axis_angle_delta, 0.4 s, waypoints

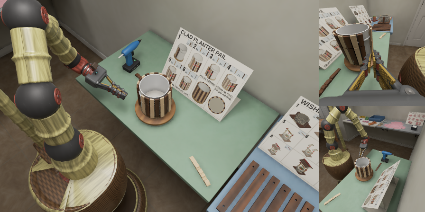R 365 90 144, 27 -88 -38, -96 -29 -1, 4. Base. Camera 23 -472 1001, 40 38 -83, 69 -72 0

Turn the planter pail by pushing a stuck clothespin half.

position: -2.0 -3.2 7.3; rotation: 0.85 0.11 -0.51 35.5; gripper: 0.0
